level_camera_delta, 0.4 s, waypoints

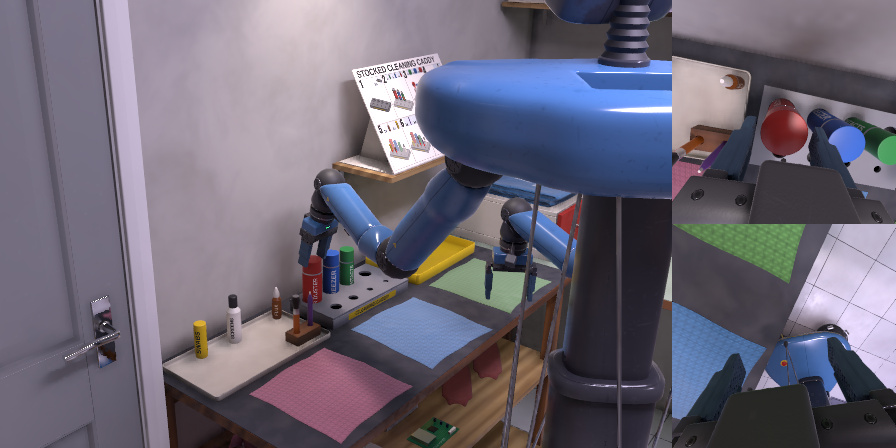R 447 846 1693, 0 100 0, 99 0 -11, 94. L -58 777 1769, -20 97 17, 64 0 76, 61. Base. Camera 938, 0 36 93, 100 0 0

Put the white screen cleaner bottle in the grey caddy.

R500500500 L466469464507500508503 B500500500
